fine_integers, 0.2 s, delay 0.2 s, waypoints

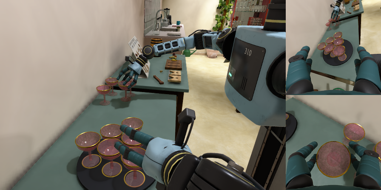R 549 -431 153, 60 37 -71, 53 -85 0, 76, tips 19 -46 131, 19 46 131, -19 47 131, -19 -47 131. L 378 244 275, 32 -86 -40, -91 -17 -38, 112, tips 19 66 131, 19 -66 131, -19 -66 131, -19 66 131. Base. Camera 377 568 544, 6 -90 -42, -100 -7 2
54911,-43108,15324,-26235,-7439,-10789,7570,1855,-4625,13113,1857,4565,13135,-1857,4743,13104,-1857,-4747,13086,37782,24394,27472,15904,-16991,14068,11170,1856,6609,13105,1857,-6614,13101,-1857,-6614,13101,-1857,6613,13102,0,0,0

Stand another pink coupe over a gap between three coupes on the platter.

55009,-36063,17464,-26235,-7439,-10792,7620,1855,-4649,13111,1857,4638,13134,-1857,4143,13104,-1857,-4139,13183,37768,24472,27462,15896,-16991,14084,11170,1856,6612,13103,1857,-6616,13100,-1857,-6616,13100,-1857,6616,13100,3,0,-2
